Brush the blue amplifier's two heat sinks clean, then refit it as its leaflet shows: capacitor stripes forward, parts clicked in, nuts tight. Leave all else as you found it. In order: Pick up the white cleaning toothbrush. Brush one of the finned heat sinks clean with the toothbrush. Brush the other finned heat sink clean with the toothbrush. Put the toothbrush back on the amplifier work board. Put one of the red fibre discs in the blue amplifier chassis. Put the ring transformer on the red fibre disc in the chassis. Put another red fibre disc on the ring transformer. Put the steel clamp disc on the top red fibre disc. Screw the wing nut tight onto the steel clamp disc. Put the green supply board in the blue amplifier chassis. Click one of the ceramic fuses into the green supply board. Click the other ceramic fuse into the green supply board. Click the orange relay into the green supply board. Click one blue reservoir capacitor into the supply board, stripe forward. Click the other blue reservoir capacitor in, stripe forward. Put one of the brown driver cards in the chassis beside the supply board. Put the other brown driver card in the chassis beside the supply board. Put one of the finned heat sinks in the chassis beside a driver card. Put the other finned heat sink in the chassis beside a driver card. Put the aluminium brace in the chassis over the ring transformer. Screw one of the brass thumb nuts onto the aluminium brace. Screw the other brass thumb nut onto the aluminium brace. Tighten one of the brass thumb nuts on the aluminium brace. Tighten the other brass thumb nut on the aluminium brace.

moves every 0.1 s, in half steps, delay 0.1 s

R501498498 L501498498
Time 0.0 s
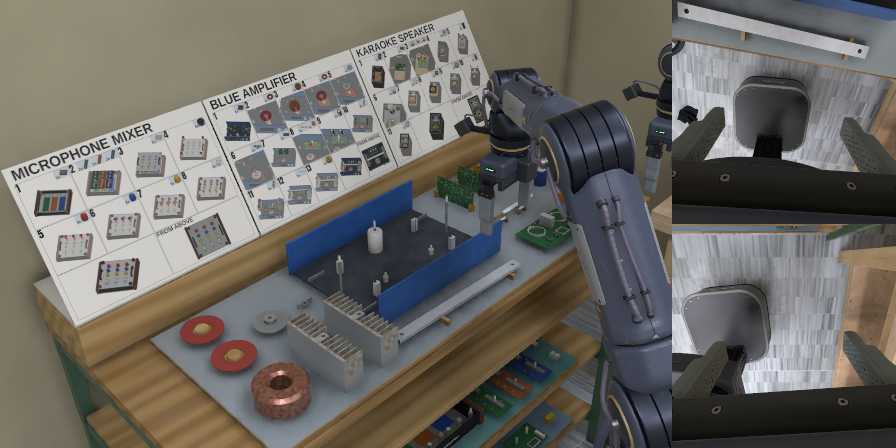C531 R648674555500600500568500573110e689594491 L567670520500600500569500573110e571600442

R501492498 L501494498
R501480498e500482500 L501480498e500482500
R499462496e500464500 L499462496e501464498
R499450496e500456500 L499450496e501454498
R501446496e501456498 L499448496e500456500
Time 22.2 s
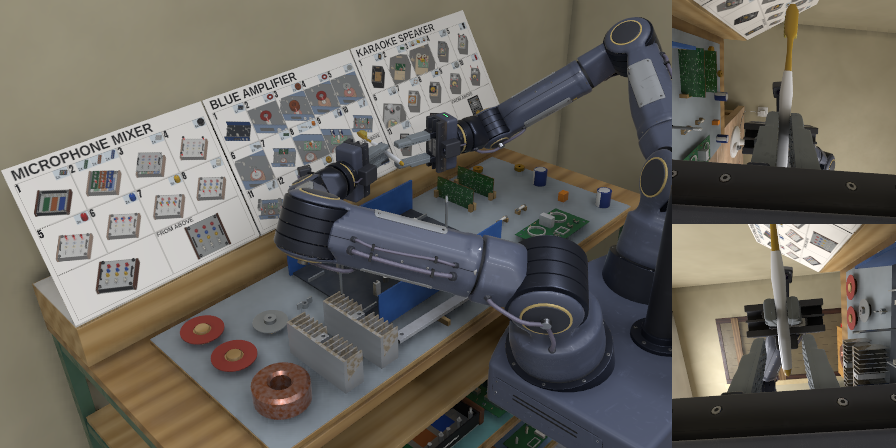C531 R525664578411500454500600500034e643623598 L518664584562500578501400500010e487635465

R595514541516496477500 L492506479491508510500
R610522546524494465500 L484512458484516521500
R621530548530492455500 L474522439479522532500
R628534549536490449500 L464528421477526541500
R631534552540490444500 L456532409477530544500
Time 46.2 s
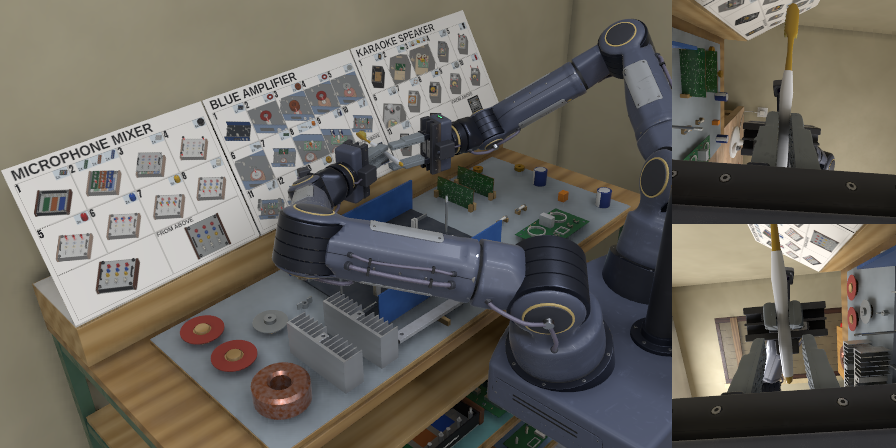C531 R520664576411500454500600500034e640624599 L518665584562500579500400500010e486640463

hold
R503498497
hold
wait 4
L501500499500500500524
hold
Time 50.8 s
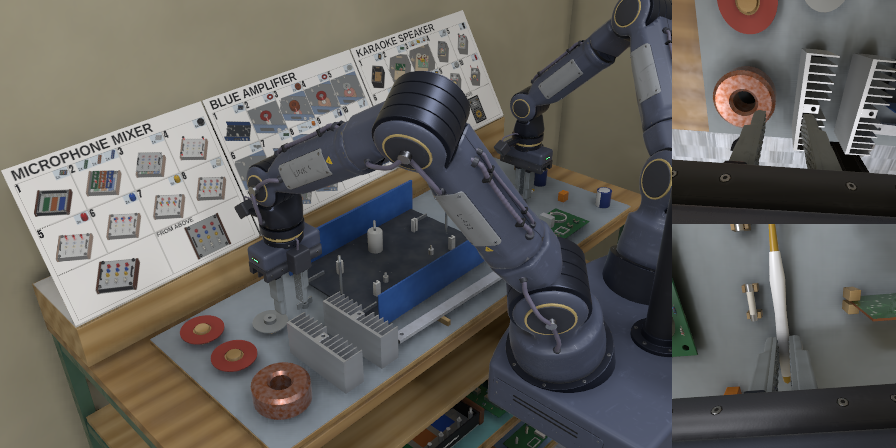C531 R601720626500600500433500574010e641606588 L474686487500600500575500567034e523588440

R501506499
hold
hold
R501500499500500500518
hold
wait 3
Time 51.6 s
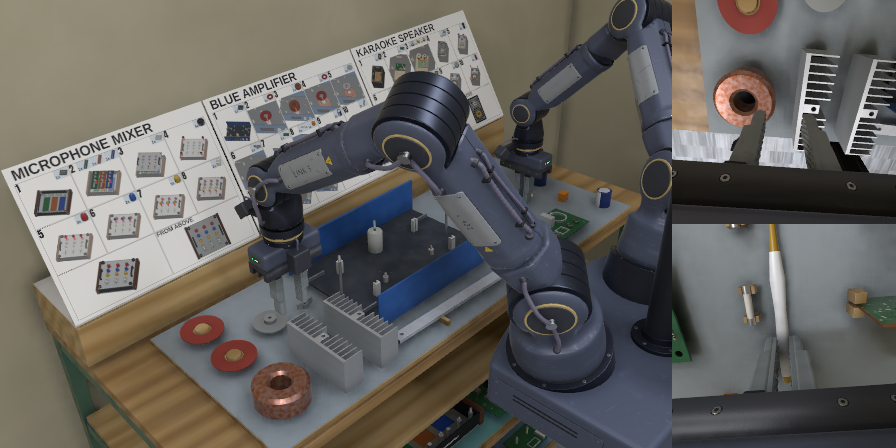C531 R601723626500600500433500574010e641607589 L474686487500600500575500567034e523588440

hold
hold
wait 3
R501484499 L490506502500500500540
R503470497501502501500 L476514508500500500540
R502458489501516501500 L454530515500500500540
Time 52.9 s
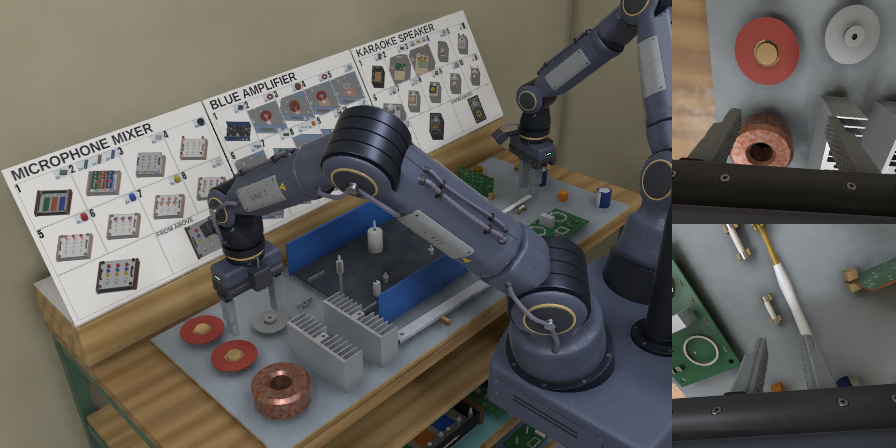C531 R602711618500600501468499595031e642596579 L454699493501600500575500567086e505602448

R516478423499598501500 L458550513e458556519
R515480424499596501500 L481534507
R514482431497590500500 L493516502
R511488443499576499500
R509494463500556500500 L501498501500500500500
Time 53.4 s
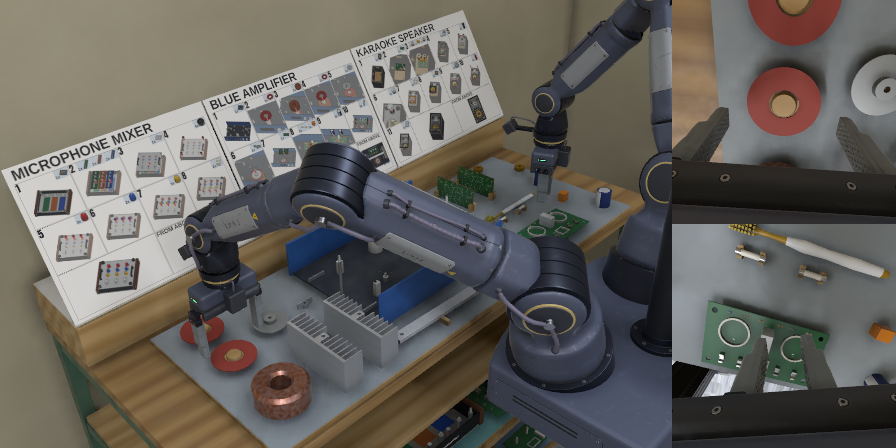C531 R606706598500600500551500586031e642586565 L444711497500600500575500567102e496613452

R506496476500538500500
R502496491499520501500
hold
R501500499500500500500
hold
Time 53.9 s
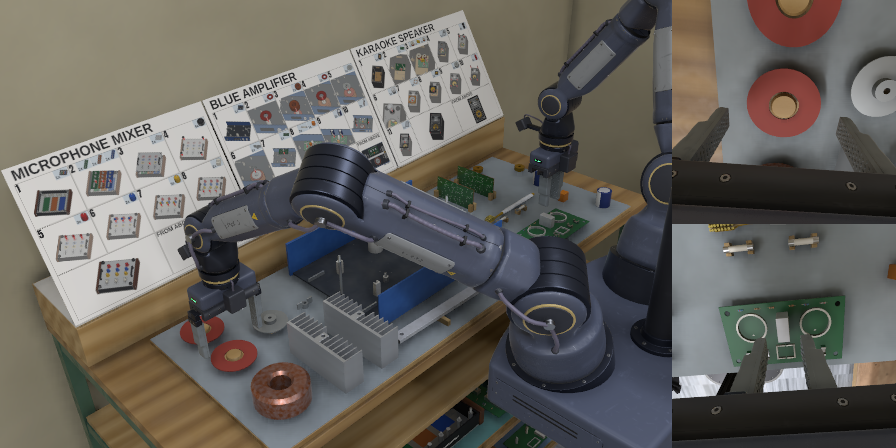C531 R607705593500600500575500567031e643583561 L444711497500600500575500567102e496613452

hold
hold
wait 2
L503496500
hold
L503498500
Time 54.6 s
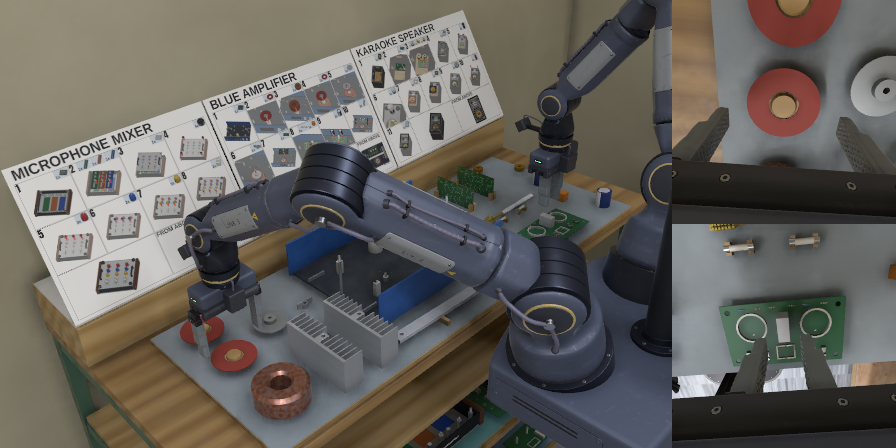C531 R607705593500600500574500567031e642583561 L444711497500600500575500567102e496613452

hold
hold
R503498500 L501510499
L501524499
L500538500
L500540500
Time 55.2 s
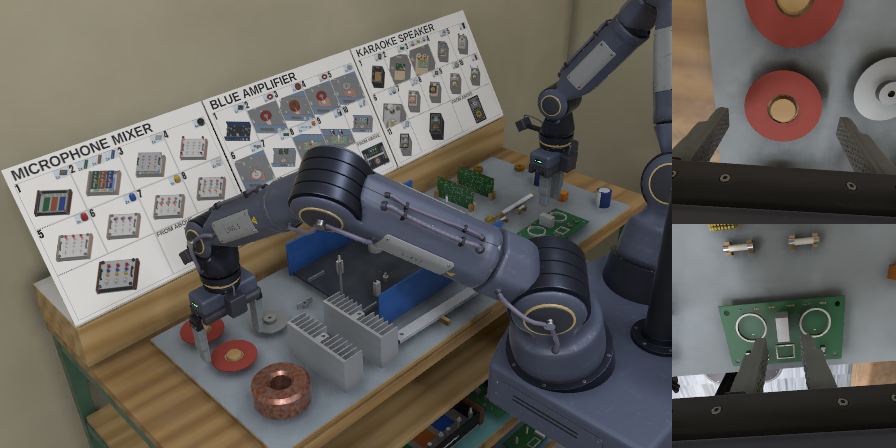C531 R607705593500600500574500567031e642583561 L444714497500600500575500567102e495614453

L501532499
L501518499
hold
hold
L503496500500500500460
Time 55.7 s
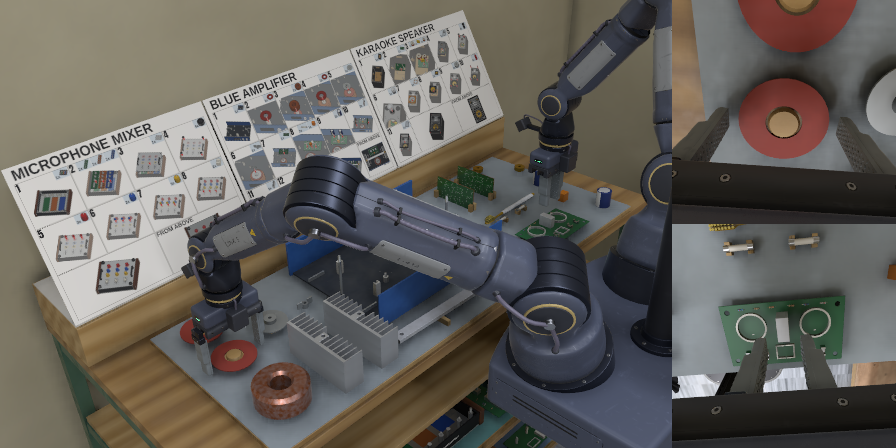C531 R607705593500600500574500567031e642583561 L444721497500600500575500567102e493618454

L503498500500500500460
L503498500500500500460
hold
L501498499
hold
L501498499501500501460
L503498500501500501460
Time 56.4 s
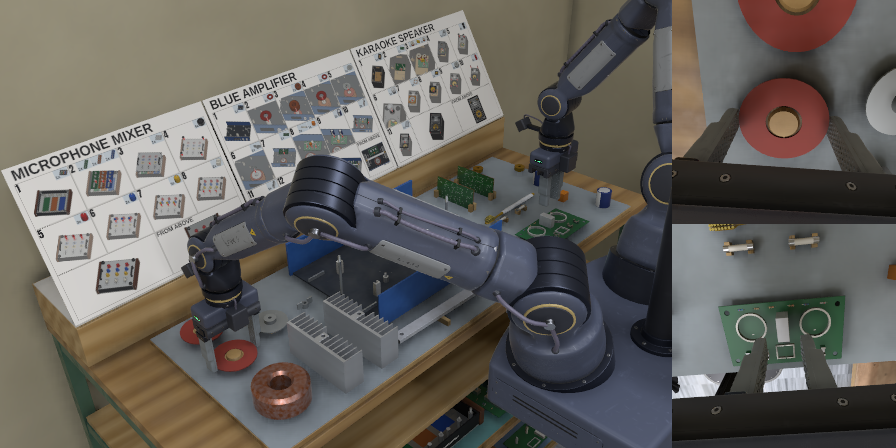C531 R607705593500600500574500567031e642583561 L444720497500600500575500567084e493618454

L503498500500500500490
L500498500500500500490
L500498500500500500490
L501498499
hold
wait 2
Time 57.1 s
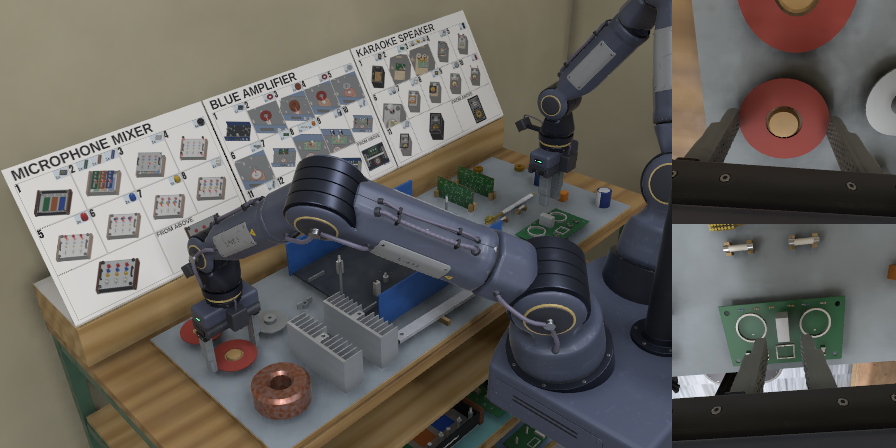C531 R607705593500600500574500567031e642583561 L444720497500600500575500567083e493618454

L503484500
L504470501
L516454518
L533444535
L554440562
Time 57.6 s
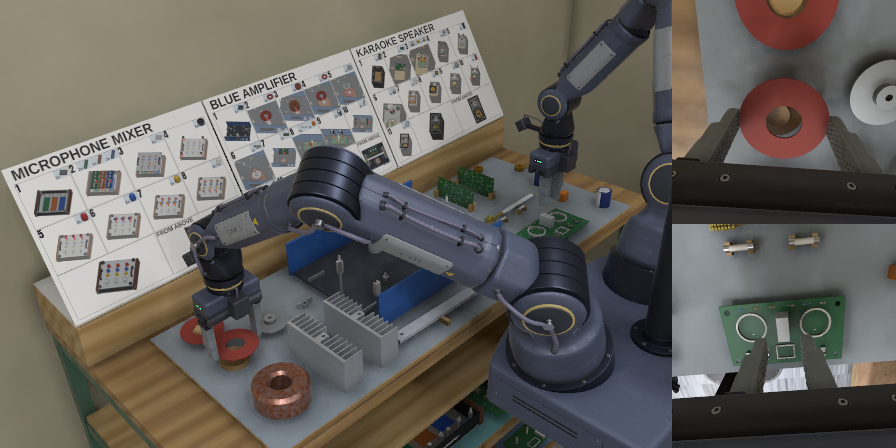C531 R607705593500600500574500567031e642583561 L446714500500600500575500567083e495615454

L571446583
L580452594
L584458598500502500500e521478543
L586462599e518486546
L587468600
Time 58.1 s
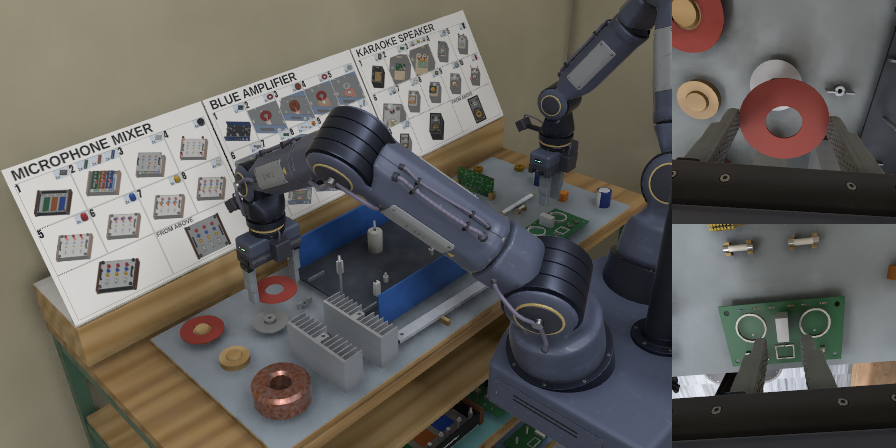C531 R607705593500600500574500567031e642583561 L465701523500600500575500566083e502606463

R501500499 L586472599
L587474600
L589478602
L587482600
L587488603501502499500
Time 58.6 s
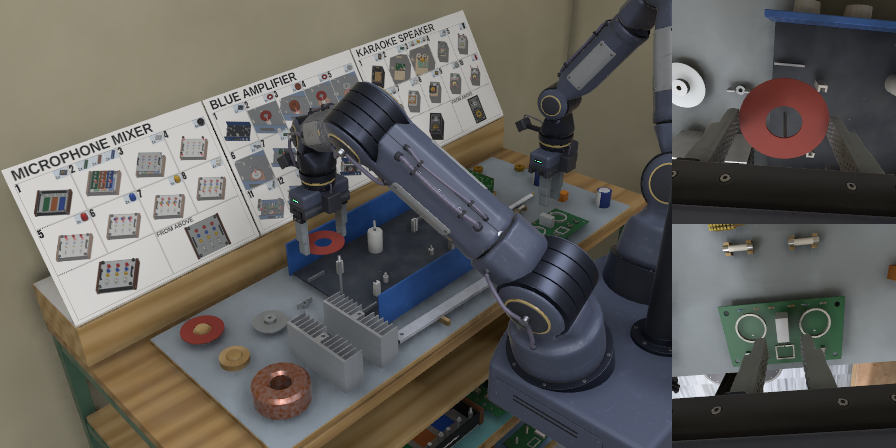C531 R607705593500600500574500567031e642583561 L485695547500600500575501566083e508604479

L590494603e527526581
L586506599e528534582
L580520591e531538582
L556542564e522540565
L530558533e506538544
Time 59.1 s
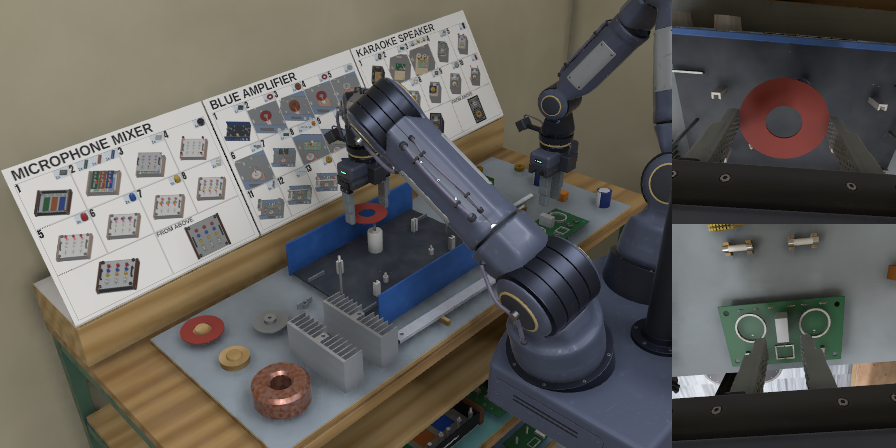C531 R607705593500600500574500567031e642583561 L508695574500600499576500566083e515611500

L512556511
L501540501
L500520497
hold
L500498497
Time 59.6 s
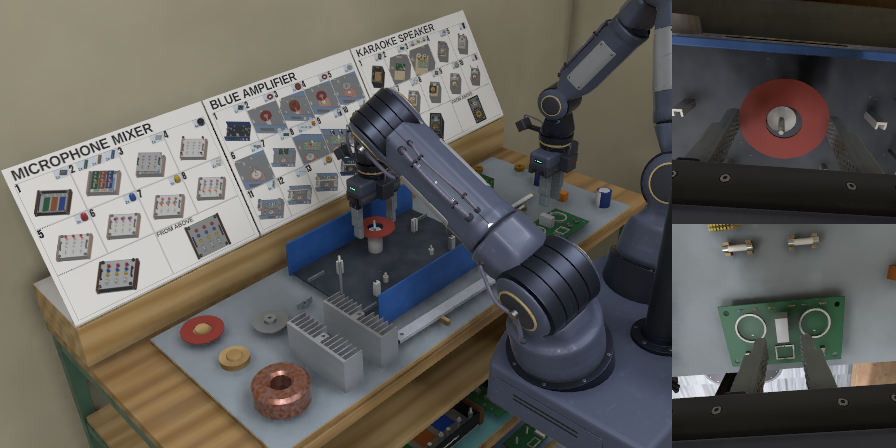C531 R607705593500600500574500567031e642583561 L512707579500600500576500565083e516617506

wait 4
L498500496
hold
L500498497
hold
hold
L500500497
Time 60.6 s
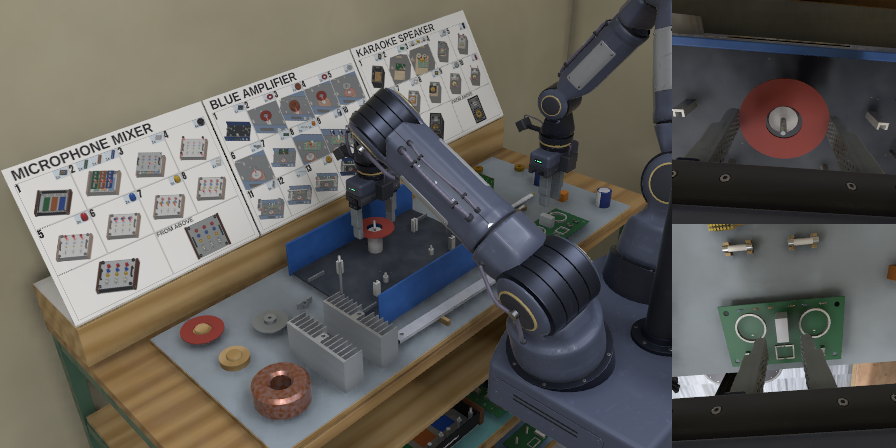C531 R607705593500600500574500567031e642583561 L511707578500600500576500565083e516617506

L501502496
L501506496
L503508497
L501508499
L500508497
L500506497
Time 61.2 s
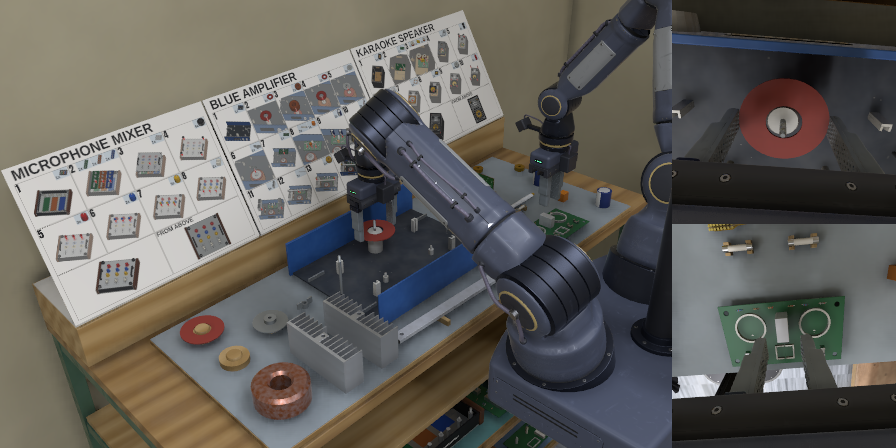C531 R607705593500600500574500567031e642583561 L512709578500600500576500565083e516618507

L500506497
L500504497
hold
hold
L501498499
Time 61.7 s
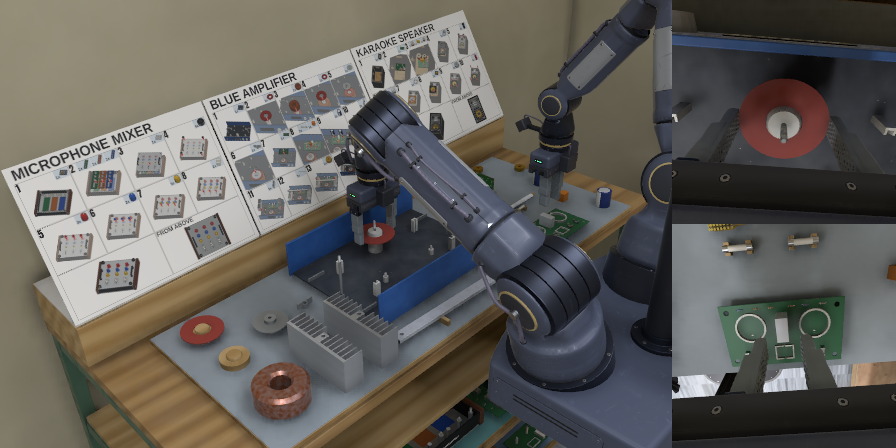C531 R607705593500600500574500567031e642583561 L512711578500600500576500565083e515618507

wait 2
L500506497
L500514497
L500526497
L501534499
L501534499
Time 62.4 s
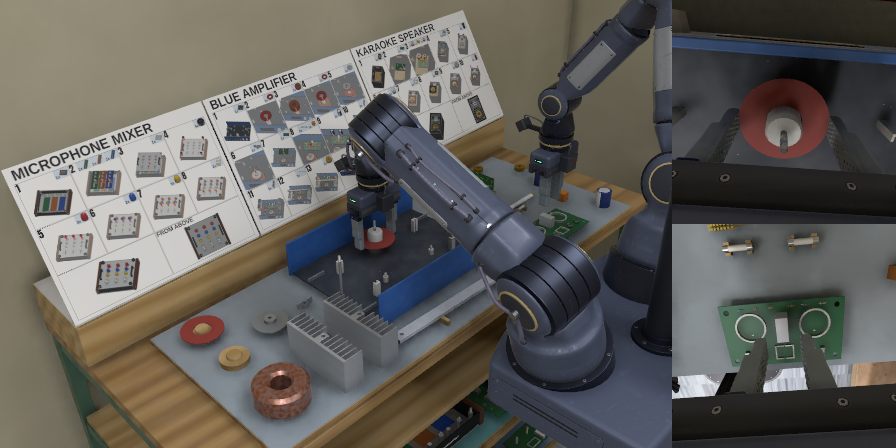C531 R607705593500600500574500567031e642583561 L512714578500600500576500565083e515620508

L500526497
L500516497
L500508497
hold
hold
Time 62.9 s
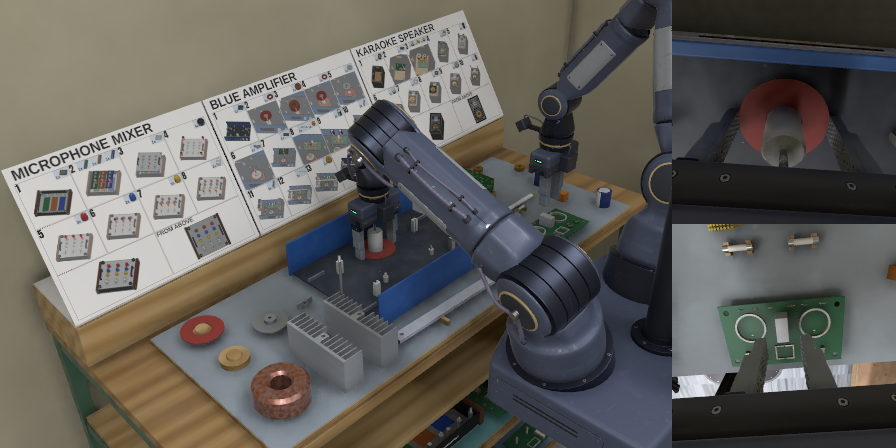C531 R607705593500600500574500567031e642583561 L512720578500600500576500566083e515623509

L501500499500500500513
hold
hold
hold
hold
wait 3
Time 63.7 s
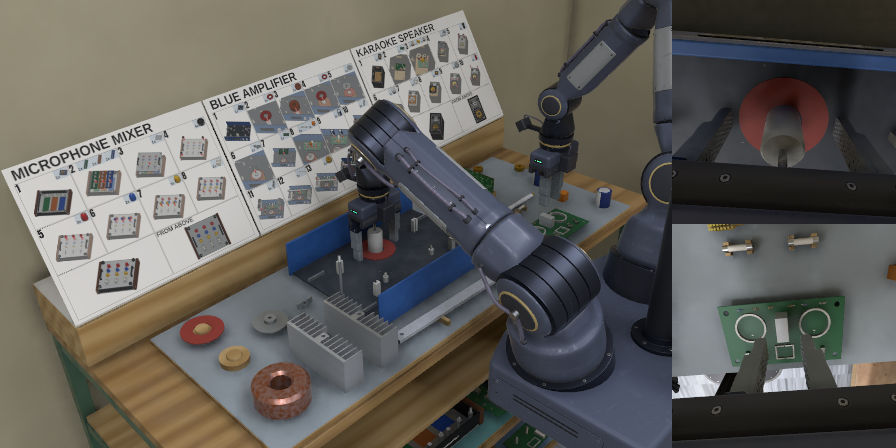C531 R607705593500600500574500567031e642583562 L512720578500600500576500566096e515623510

L500484497
L498464496500500500514
L495434487
L490412472
L479404443e487438434
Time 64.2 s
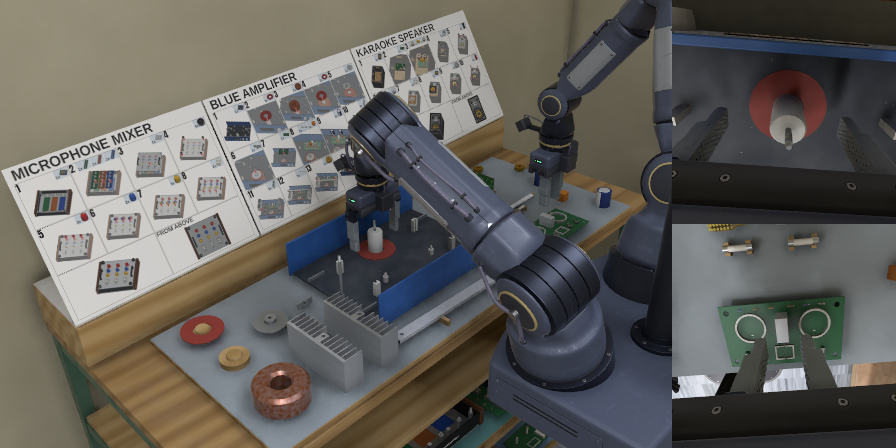C531 R607705593500600500574500567031e642583561 L511710576500600500576500565110e515619507

L466412415
L455432392
L452452381
L448470372
L447482371
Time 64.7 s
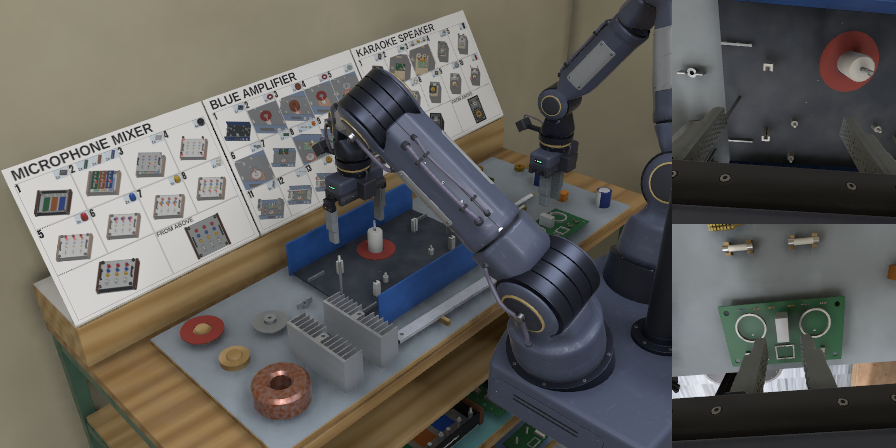C531 R607705593500600500574500567031e642583562 L502693555500600500576500565110e512601484

L447492371
L447498371
L447504368500498500500e510480412
L448508372e512486422
L448512372e515488430
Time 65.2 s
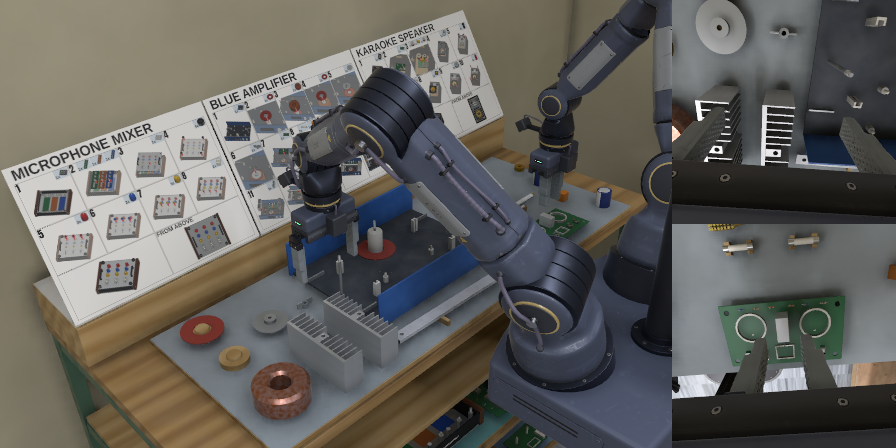C531 R607705593500600500574500567031e642583562 L487691518500600501575499566110e514592458

L448514372e514490440
L450518374e513494447
L448522372
L455522386
L461520400499498501500
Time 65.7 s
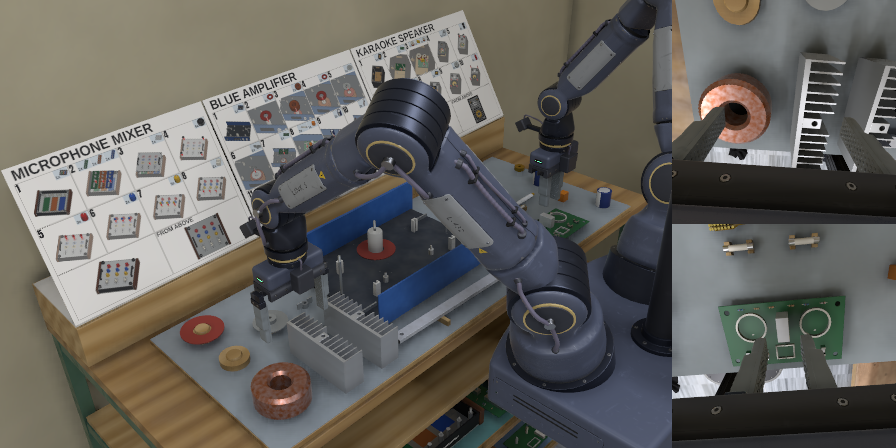C531 R607705593500600500574500567031e642583562 L473696484500600501575499566110e518590442

L472514429
L484508456
L493504481
hold
hold
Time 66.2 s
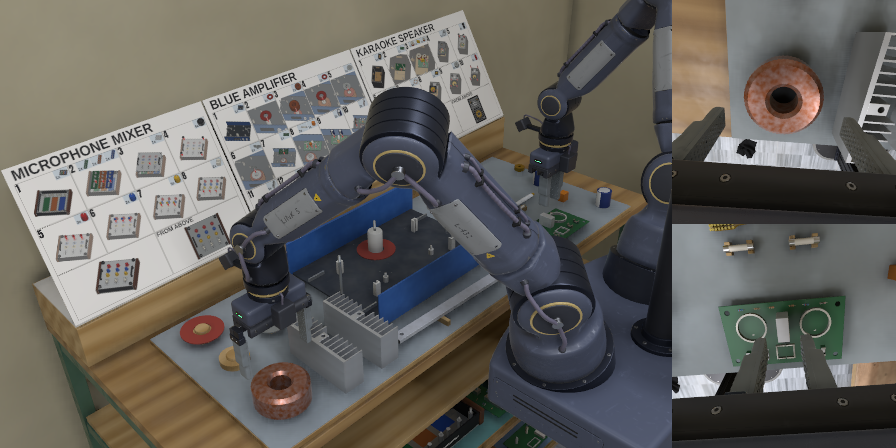C531 R607705593500600500574500567031e642583562 L467700471500600500575500567110e518591437

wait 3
L503498500
hold
L503498500
hold
hold
L501508499
L501520499
L501538499
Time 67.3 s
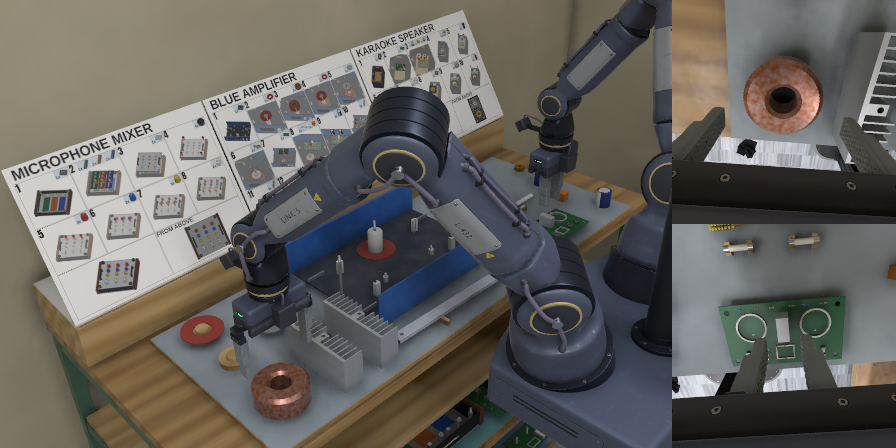C531 R607705593500600500574500567031e642583562 L467700471500600500575500567110e518591438

L500550500
L503556500
L503554500
L501548499
L501538499
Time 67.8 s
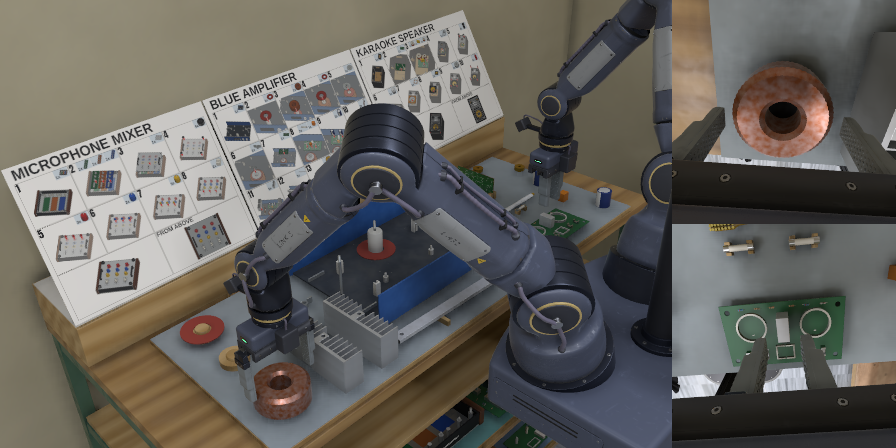C531 R607705593500600500574500567031e642583562 L467712471500600500575500567110e510597439

L501524499
L503512500
hold
L503500500
L501500499500500500460
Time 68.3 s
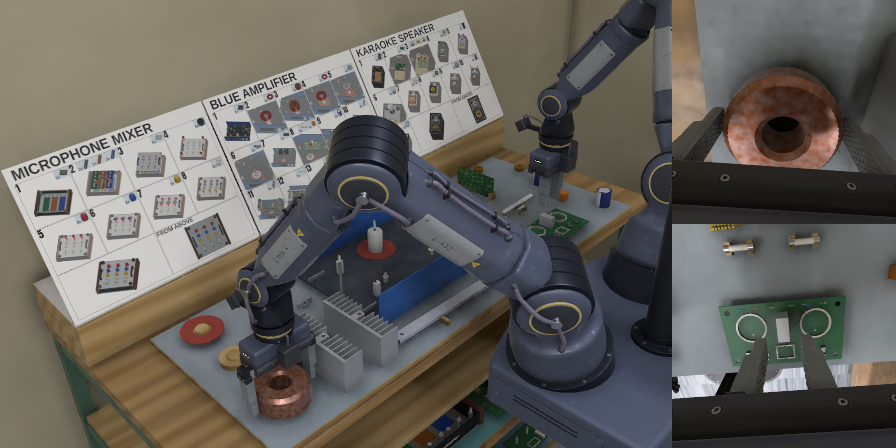C531 R607705593500600500574500567031e642583562 L467719471500600500575500567110e507600441

L501500499500500500460
L501498499500500500460
hold
L503498500500500500460
L503498500500500500490
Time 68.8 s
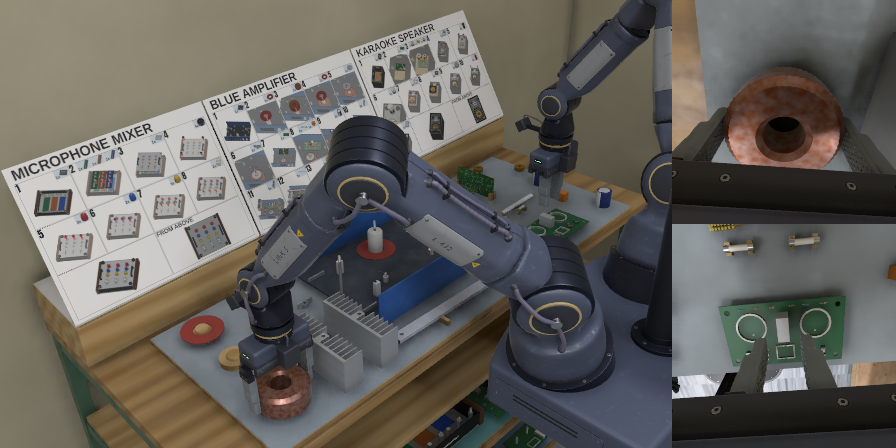C531 R607705593500600500574500567031e642583562 L467719471500600500575500567100e507600441

L503498500500500500490
L503498500500500500490
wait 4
L503486500
L501468501
L503438508
L507412519
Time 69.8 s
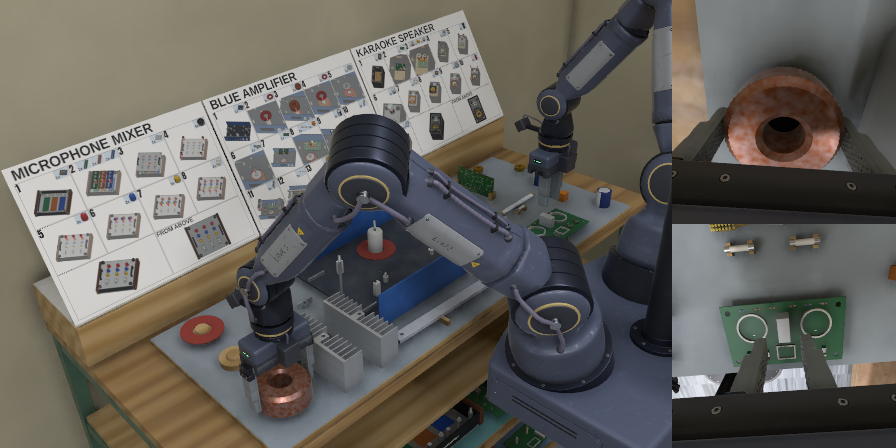C531 R606705593500600500574500567031e642583562 L467717471501600500575500567100e508600440

L519396539
L526406558e537468504
L531420574
L532438578
L537446585
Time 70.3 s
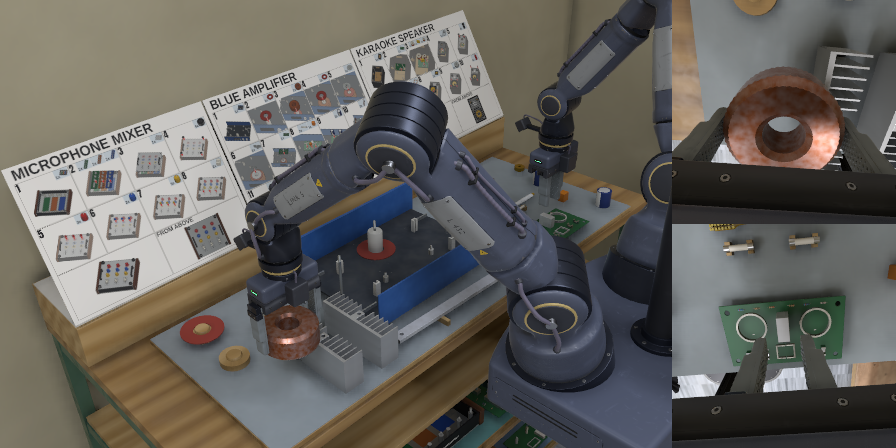C531 R607705593500600500574500567031e642583562 L473697485500600500574500567100e517591441

L538452586501502501500
L540460590
L538464589
L540468593
L540472590
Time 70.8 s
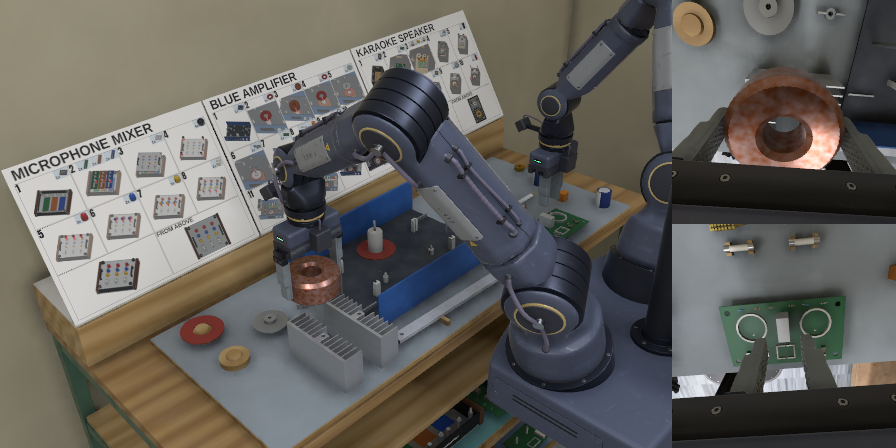C531 R606705593500600500574500567031e642583562 L482688508500600500575500566100e518589449

L541474591
L541476591
L541480591
L541484591
L540486590e488528567
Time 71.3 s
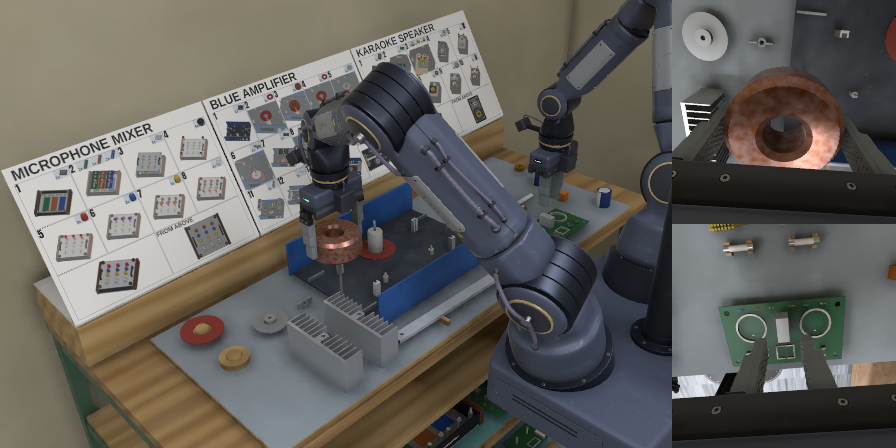C531 R607705593500600500574500567031e642583562 L493685533500600500575500566100e515592463

L540488590500502500500e491530570
L540492590
L541494591
L541500591
L540504587
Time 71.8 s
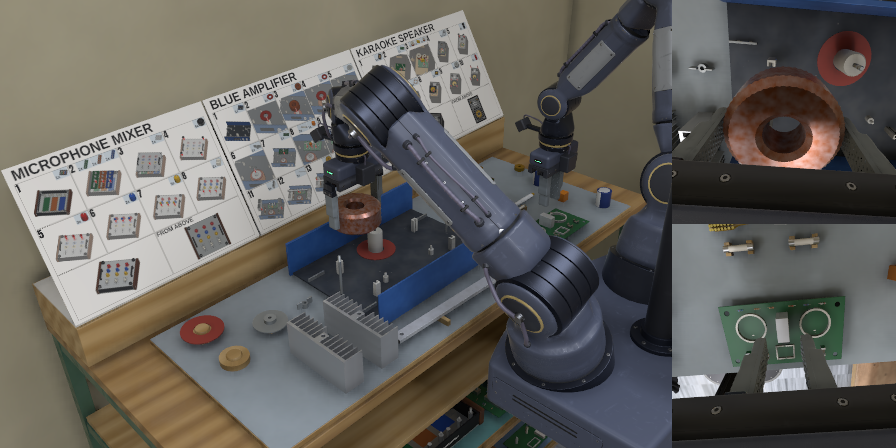C531 R607705593500600500574500567031e642583561 L503686557500600499575500566100e513600482

L538514586
L537524582
L526542558
L514552532
L505546510
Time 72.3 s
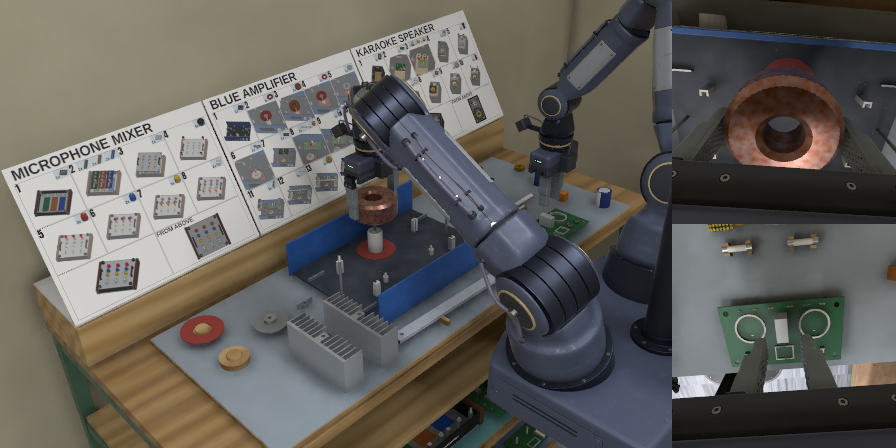C531 R607705593500600500574500567031e642583561 L511696578500600499575500566100e517611502

L501528501
L500506497
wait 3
L500488497
L498488496
L497488494
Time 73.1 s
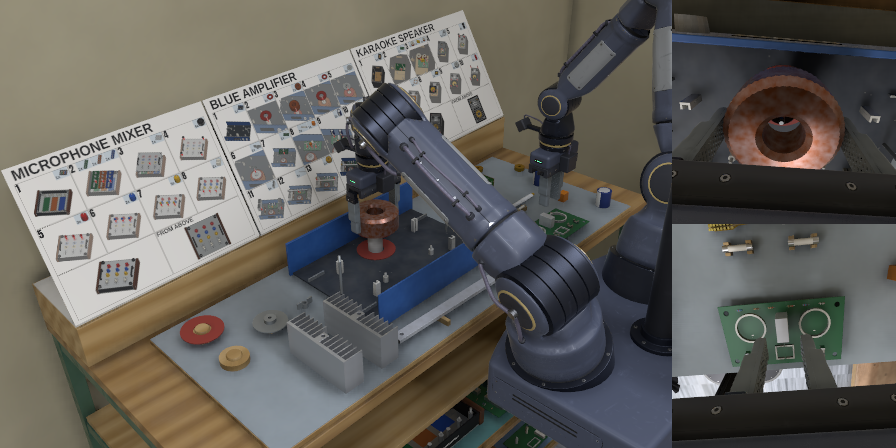C531 R607705593500600500574500567031e643583561 L512703578500600500576500566100e517615506

hold
hold
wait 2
L503490497
L503494497
L503496497
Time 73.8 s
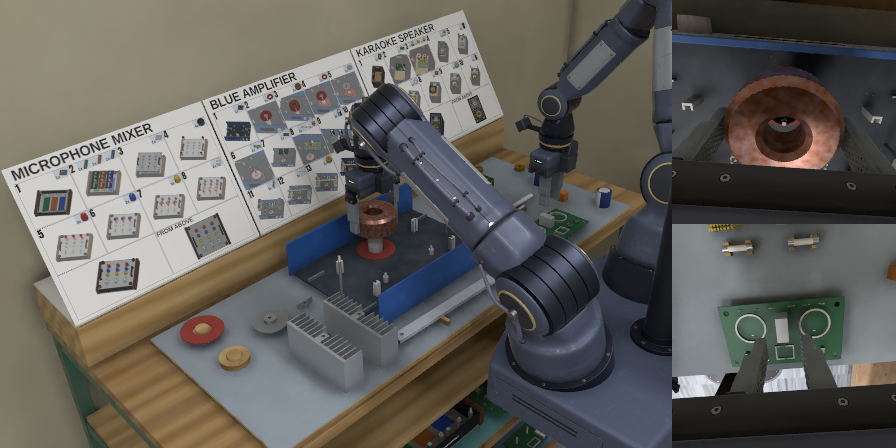C531 R607705593500600500574500567031e643583561 L511703578500600500575500566100e517615505

L500498497
L500498497
L500498497
L501496499
L500494497
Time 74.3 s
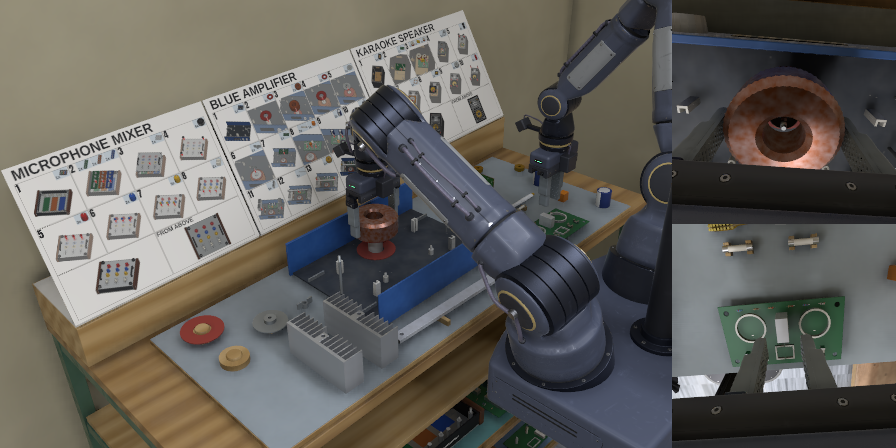C531 R607705593500600500574500567031e642583561 L511705578500600500576500566100e517616506

hold
L501490496
hold
hold
L501494499
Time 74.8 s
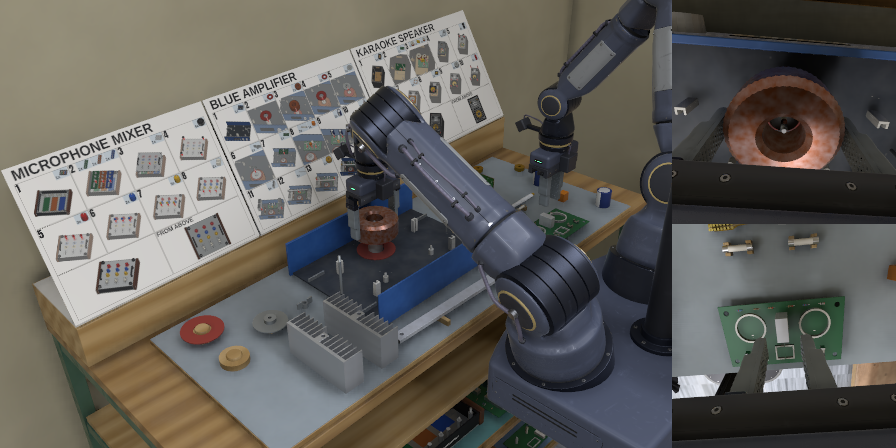C531 R607705593500600500574500567031e643583561 L511707578500600500576500566100e516616506

L501504499
L501518499e490520508
L500526497e489524509
L500524497e493520507
L503514497e496514507
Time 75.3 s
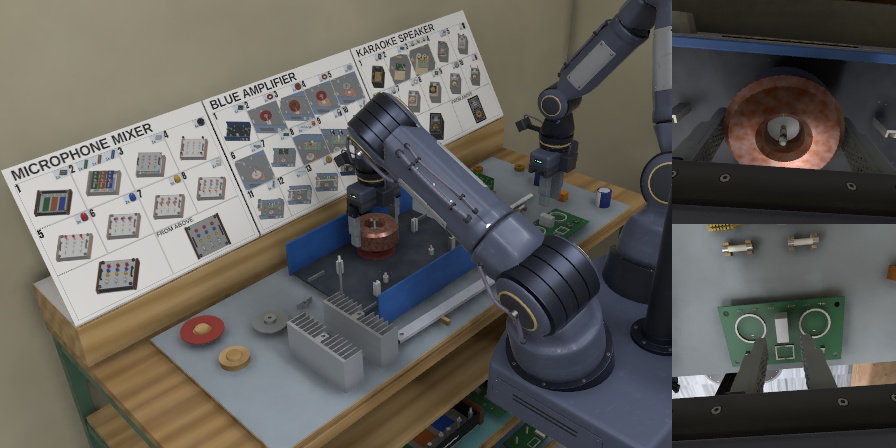C531 R607705593500600500574500567031e642583561 L511712578500600499575500566100e515620507

L503502497e497508506
L501494499e500502503
L500492497e502502504
Le500502503
hold
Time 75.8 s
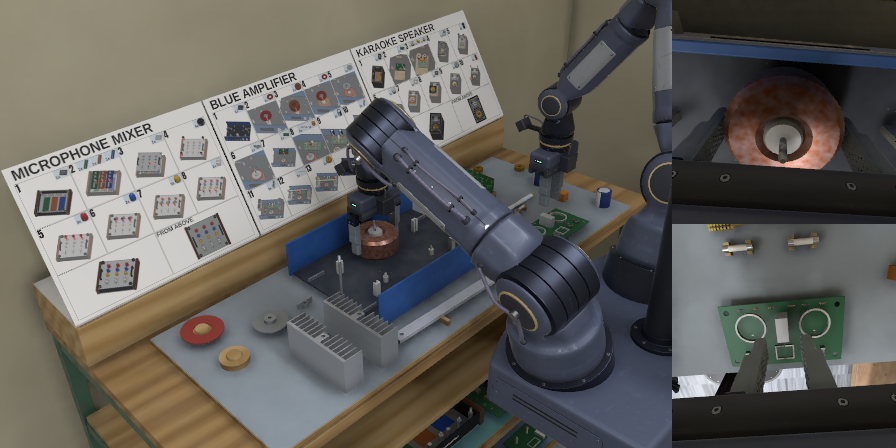C531 R607705593500600500574500567031e642583561 L511716578500600500576500566100e514622508

hold
L500488497
hold
hold
hold
L501498499500500500510
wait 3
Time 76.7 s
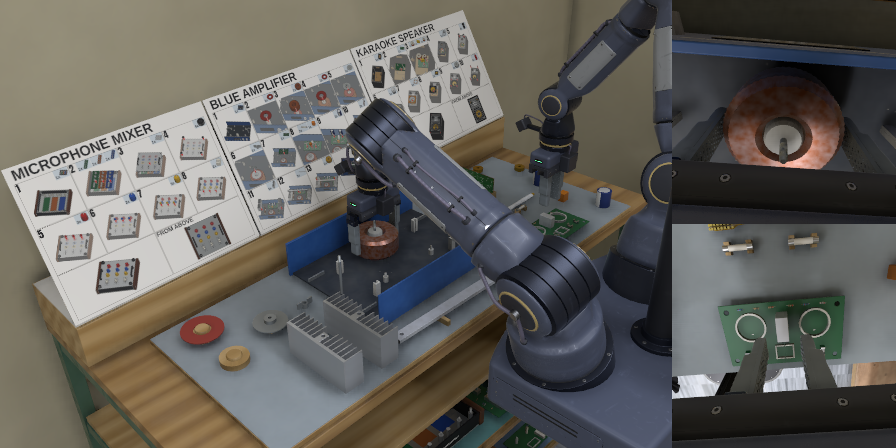C531 R607705593500600500574500567031e642583561 L511716578500600500575500566102e514622508

hold
hold
L501500496
hold
hold
L500486497
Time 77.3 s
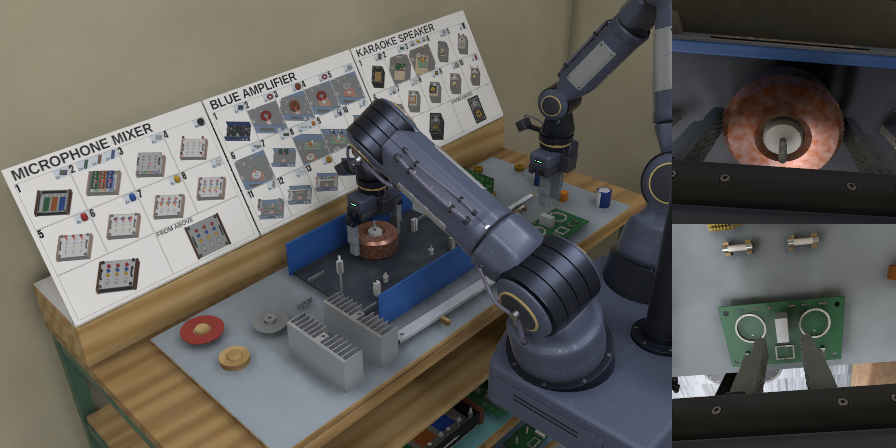C531 R607705593500600500574500567031e642583562 L512716578500600500576500566110e514622508

L500470497
L500446497
L494430492
L468432473
L438446452
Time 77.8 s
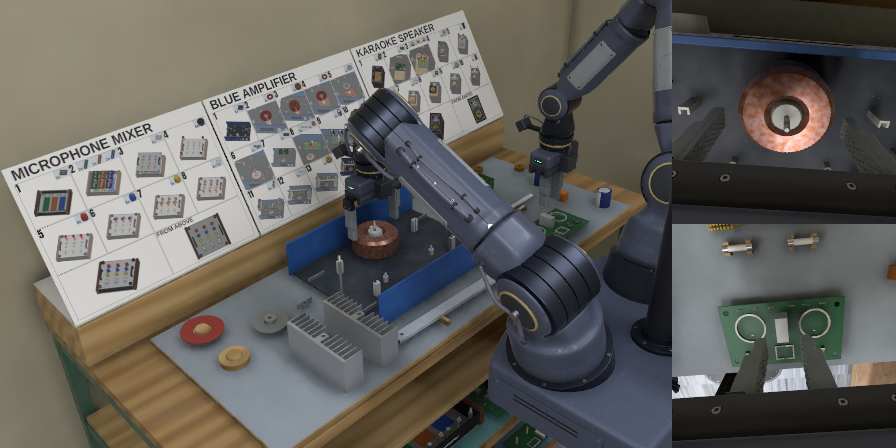C531 R607705593500600500574500567031e642583561 L510704577500600500576500565110e515617505

L412464436
L402480427500500500492
L394492420e459498438
L394498420e459506441
L394502423e465510447
